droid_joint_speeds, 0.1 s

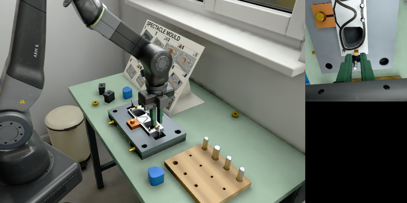R joints 28 32 100 -1 48 -92, 403 -259 78, -1 -2 -100, 91 -41 0, 14. Torso joints 355. Camera -166 -630 611, 69 47 -56, 56 -83 0

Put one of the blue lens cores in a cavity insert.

[0.30, -0.19, 0.03, 0.10, 0.14, 0.73, 0.51, -0.001]
